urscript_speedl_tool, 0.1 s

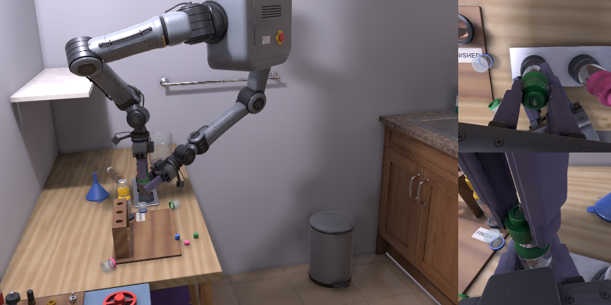R -337 655 1611, -69 38 -62, -67 0 74, 40. L -335 597 1614, 0 100 0, -4 0 100, 34. Base. Camera 717, -1 31 95, 100 3 0

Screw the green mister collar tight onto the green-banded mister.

speedl(in_tool([0.000, 0.000, 0.000, 0.00, 0.00, 0.00]), a=5) # right
rq_move(172) # right
speedl(in_tool([0.000, 0.000, 0.000, -0.04, 0.00, 1.98]), a=5) # left
rq_move(255) # left
set_base([0.000, 0.000, 0.00])
